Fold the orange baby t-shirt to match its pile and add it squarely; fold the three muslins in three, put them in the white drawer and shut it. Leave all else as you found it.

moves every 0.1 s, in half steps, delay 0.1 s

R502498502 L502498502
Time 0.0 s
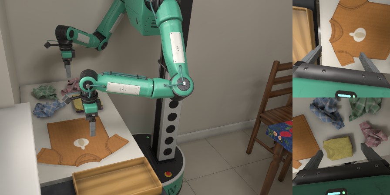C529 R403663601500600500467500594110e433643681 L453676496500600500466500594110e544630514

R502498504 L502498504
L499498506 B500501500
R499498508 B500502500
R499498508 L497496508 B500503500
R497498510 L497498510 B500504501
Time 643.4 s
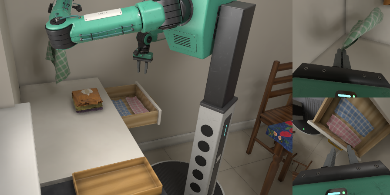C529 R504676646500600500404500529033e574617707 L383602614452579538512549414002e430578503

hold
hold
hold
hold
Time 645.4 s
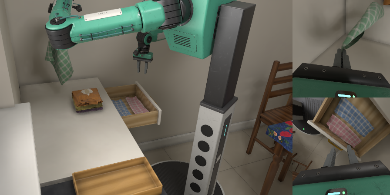C529 R504676646500600500404500529033e574617707 L383602614452579538512549414002e430578503

hold
hold
hold
hold
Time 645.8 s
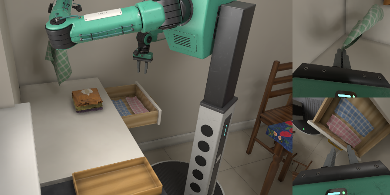C529 R504676646500600500404500529033e574617707 L383602614452579538512549414002e430578503

hold
hold
hold
hold
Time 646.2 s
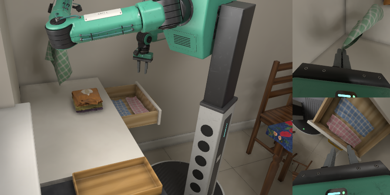C529 R504676646500600500404500529033e574617707 L383602614452579538512549414002e430578503

hold
L533494510497512508500
L562492519492524515500
L576490523492528517500
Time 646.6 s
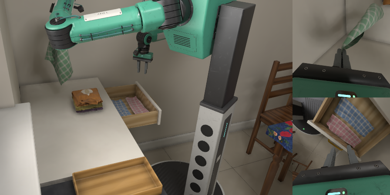C529 R504676646500600500404500529033e574617707 L387602615451578540506548412002e430578503

L576490523492528517500
L576490525490528517500
L576490525490530517500
L574490525490530517500
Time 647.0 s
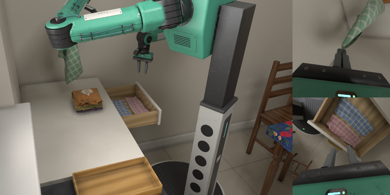C529 R504676646500600500404500529033e574617707 L403600620450574544482541411002e430578504

L574492523492528517500
L576490523492528517500
L578492523492528517500
L576494523492526515500
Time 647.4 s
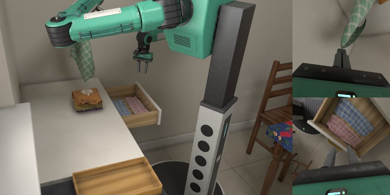C529 R504676646500600500404500529033e574617707 L418599625450571550459532414002e429578507

L576498523492526515500
L574500523492526515500
L576500523492524515500
L576500523494524515500
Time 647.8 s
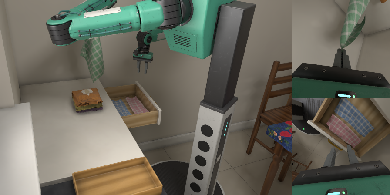C529 R504676646500600500404500529033e574617707 L433599630452568555441521422002e428578513

L576498521494524515500
L576500521492524515500
L574500521492524517500
L574500521494524517500
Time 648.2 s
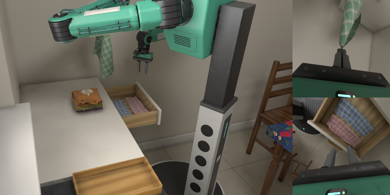C529 R504676646500600500404500529033e574617707 L449599634454566560426509433002e427578522

L570500520494522515500
L545498511495514507500
L518498504498506502500
hold
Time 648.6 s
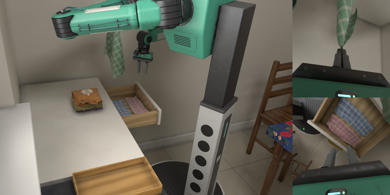C529 R505676646500600500404500529033e574617707 L461599638456564563418500443002e427578532

hold
hold
hold
L504500498
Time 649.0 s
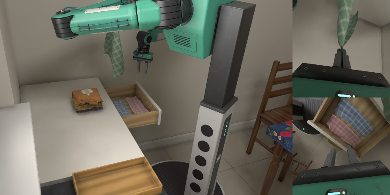C529 R504676646500600500404500529033e574617707 L460599638457564563418501443002e427578532

hold
L502500500
hold
hold
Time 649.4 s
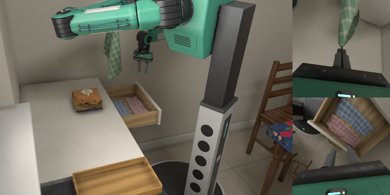C529 R504676646500600500404500529033e574617707 L460600638457564563418501443002e427578532

hold
hold
B500500503
B502501510
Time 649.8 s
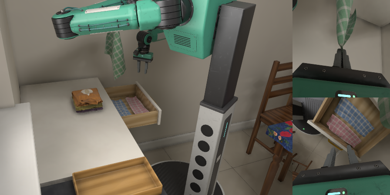C529 R504676646500600500404500529033e574617707 L460600638457564563418501443002e427578532

B503502521
B505503532
B506504543
B508505552
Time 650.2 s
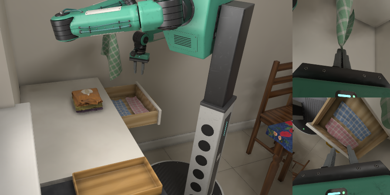C529 R498676641500600500403500523033e565617707 L454600630452564560422500437002e428578524

B509506559
L502498496 B510506566
B510507573
B511508577
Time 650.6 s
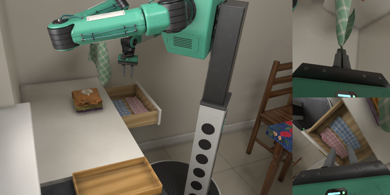C529 R481676626500600500400500505033e537617703 L440600607442564550435501424002e433578499

B511508580
B512508582
B512508583
B512508581
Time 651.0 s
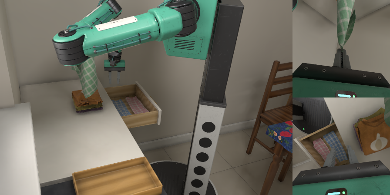C529 R464676602500600500402500481033e501617690 L429600574432564535454501411002e447578468

B511508577
B510507573
B509507568
B509506560
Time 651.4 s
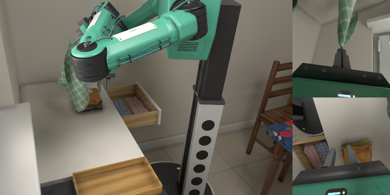C529 R454676576500600500408500460033e470617670 L426600541426564519475501403002e468578441

B508505552
B506504543
B505503533
B504502523
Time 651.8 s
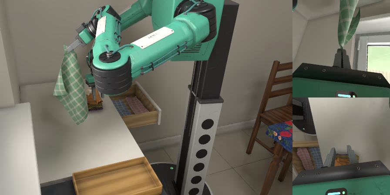C529 R451676558500600500415500447033e451617652 L428600519424564509489501401002e485578426

B502501512
hold
hold
hold
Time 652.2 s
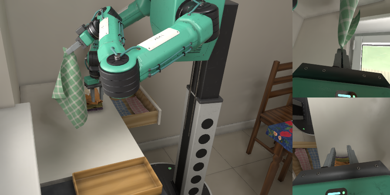C529 R450676555500600500417500444033e447617647 L429600515424564506493501400002e491578422

hold
hold
hold
hold
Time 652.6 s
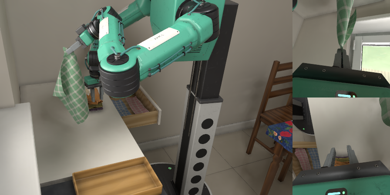C529 R450676555500600500417500444033e447617647 L429600515424564506493501400002e490578422

hold
hold
hold
hold
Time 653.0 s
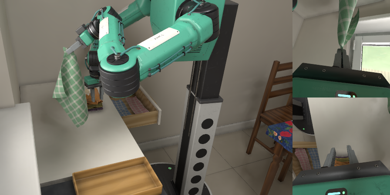C529 R450676555500600500417500444033e447617647 L429600515424564506493501400002e490578422

hold
hold
hold
hold
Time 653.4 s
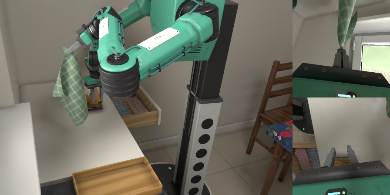C529 R450676555500600500417500444033e447617647 L429600515424564506493501400002e490578422

hold
hold
hold
hold
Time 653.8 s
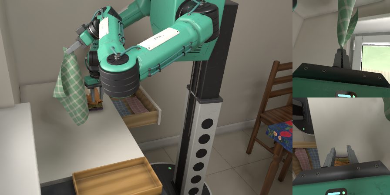C529 R450676555500600500417500444033e447617647 L429600515424564506493501400002e490578422

hold
hold
hold
hold
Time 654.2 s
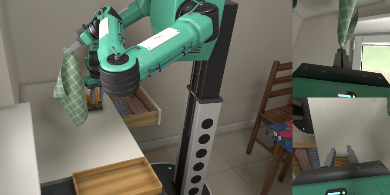C529 R450676555500600500417500444033e447617647 L429600515424564506493501400002e490578422

hold
hold
hold
hold
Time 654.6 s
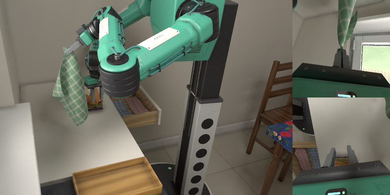C529 R450676555500600500417500444033e447617647 L429600515424564506493501400002e490578422

hold
hold
hold
hold
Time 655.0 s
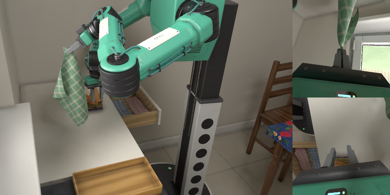C529 R450676555500600500417500444033e447617647 L429600515424564506493501400002e490578422

hold
hold
hold
hold
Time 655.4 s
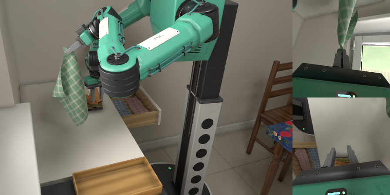C529 R450676555500600500417500444033e447617647 L429600515424564506493501400002e490578422

hold
hold
R493494505487504492500
R483490510476508485500
R476488513468508482500
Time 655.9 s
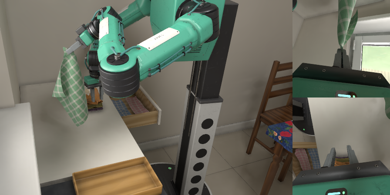C529 R450676555502600497416500445033e447617649 L429600515424564506492501400002e490578422

R476486513468508482500
R477484511468510482500
R477484511468510482500
R477484509468508482500
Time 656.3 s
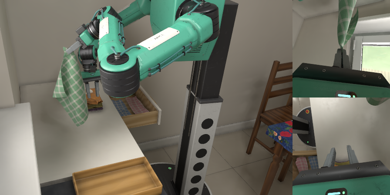C529 R444673558514595474413499451033e453614663 L429600515424564506492500400002e491578422

R477484511468508482500
R477484511468510482500
R477484511470510482500
R479486504470508484500
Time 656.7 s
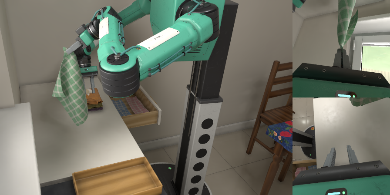C529 R439670560523584451410499457033e459612673 L429600515424564506492501400002e491578422

R480488496469506488500
R481490492469504488500
R479490491471504489500
R479490491471506489500
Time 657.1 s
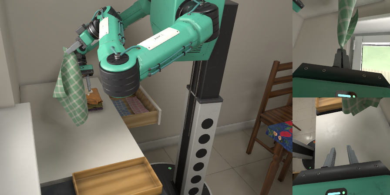C529 R434668560528569433408499461033e464614676 L429600515424564506493500400002e490578422

R481488492471506489500
R481488494469506488500
R481488494469506488500
R479488493469506488500
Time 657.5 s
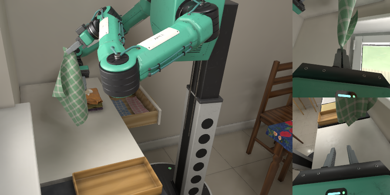C529 R429666559530550419406499465033e468619675 L429600515424564506493500400002e490578422

R479488491471506489500e513530477
R479488493471506489500
R480488496473504491500
R488492499483504494500
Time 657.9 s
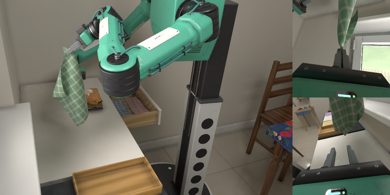C529 R424664558529529409405500469033e472625671 L429600515424564506493500400002e490578422

hold
R504498498
hold
hold
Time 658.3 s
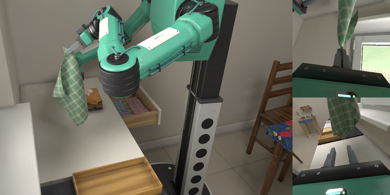C529 R422663557528521406404500471033e473628670 L429600515424564506493500400002e490578422

hold
R502498498
R502498496
hold
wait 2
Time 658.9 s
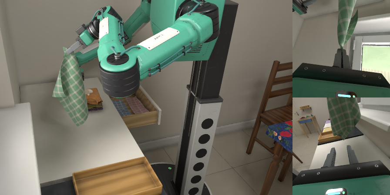C529 R422663557529521407404500471033e473628669 L429600515424564506493500400002e490578422

Le498484498
Le495452495
Le495432489
Le495424493
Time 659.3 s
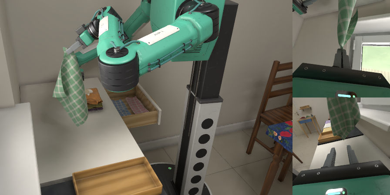C529 R422663557529521407404500471033e473628669 L429600515424564506493500400002e490574422

Le494424499
Re498500498 Le496426502
Le495426505
Le497424506
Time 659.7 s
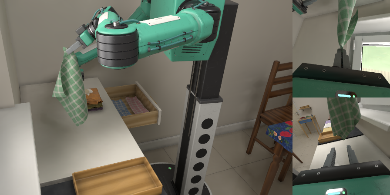C529 R422663557528521406404500471033e473628669 L429600515424564506492500400002e489558421

Le497424512
R502498500 Le498422514
R502496500500498500500 L504498498e500426514
R500496496498496500500 L506500501500508500500e510456501
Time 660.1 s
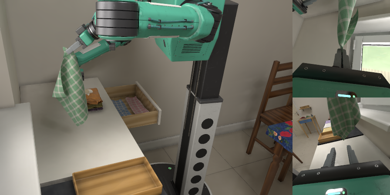C529 R422663557529521407404500471033e473628669 L429600515423564506492500400002e488542424

R499494490498494500500 L506498503500516500500
R499496488498492500500 L506498501500522500500
R497494488498490500500 L508500501500522500500
R497494488498490500500 L508500503502522500500
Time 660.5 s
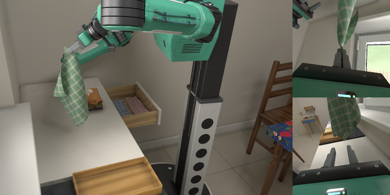C529 R422662555533519408406500466033e471629667 L430600516425564515480500402002e491536422

R499494490498492500500 L507498505502522500500
R499494492500492500500 L507498505500522500500
R499494490500490498500 L508498503500522500500
R497494488498490498500 L508498503500522500500
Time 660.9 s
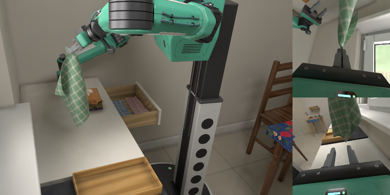C529 R421661553539519410408500460033e468629663 L431600517428564527465500406002e497536418

R497494488498492500500 L506498503500522500500
R497496490498492500500 L508498503500522500500
R497494490498492500500 L507498505500522500500
R497494490498492500500 L509498505502522500500
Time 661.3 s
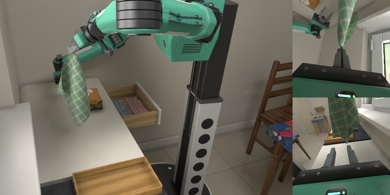C529 R420661551545517412411500454033e464629658 L432600517434564538451500413002e501535415

R499494492498490500500 L508500503502522500500
R499494490498490500500 L508500503500522500500
R497494490498492500500 L508498503500522500500
R497496490498492500500 L509498505500524500500
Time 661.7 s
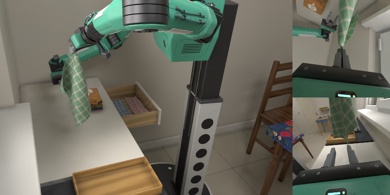C529 R419660548551515415414500448033e461629653 L433600518440564548438501422002e505532414

R497494490498492500500 L510500503500522500500
R499494492498490500500 L510500503500522500500
R499494492498490498500 L509500505500522500500
R497494490498492498500 L509498505500522500500
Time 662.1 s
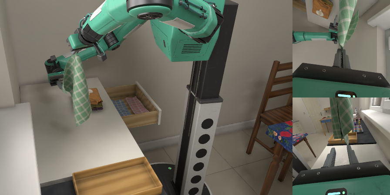C529 R418659546557514419418500443033e458629648 L434600518449564557425501433002e506524416

R497496492500492500500 L508498503500520500500
R499496494500492500500 L506498503500516500500
R498494496 L506498503500514500500e483436556
R500496496498496500500 L508498503500512500500e489472529
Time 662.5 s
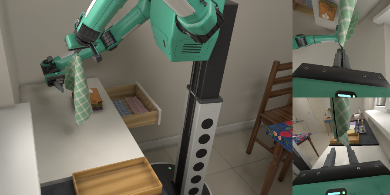C529 R417658544561513422421500438033e455628643 L435600519457564564417501444002e505508426

R501496494498496500500 L508500501498510500500e495496507
L506500499498506500500e496504502
Le496502502
hold
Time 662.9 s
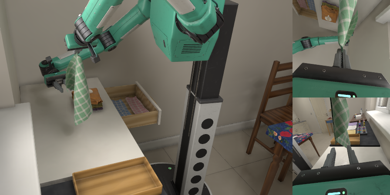C529 R417658543563512423423500437033e454628640 L436600519461565566414500449002e504504429

hold
hold
hold
R502498502
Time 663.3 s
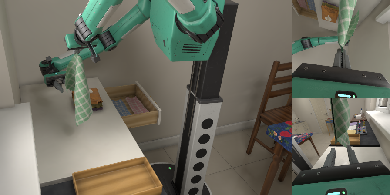C529 R417658544563512423423500437033e454628640 L436600519461565566414500449002e504504429

hold
hold
hold
hold
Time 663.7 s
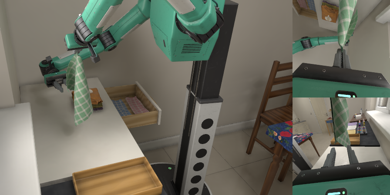C529 R417658544563512423423500437033e454628641 L436600519461565566414500449002e504504429

hold
hold
hold
hold
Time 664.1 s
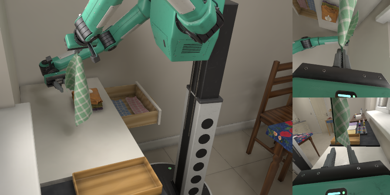C529 R417658544563512423423500437033e454628641 L436600519461565566414500449002e504504429

hold
hold
hold
hold
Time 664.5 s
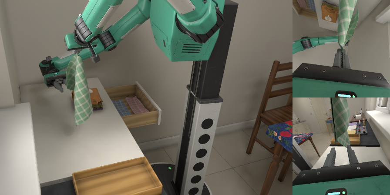C529 R417658544563512423423500437033e454628641 L436600519461565566414500449002e504504429

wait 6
R518502498500512500500e517506526
R534504498498524500497
R544504499498532500500
R542500499498532500500 L504498502
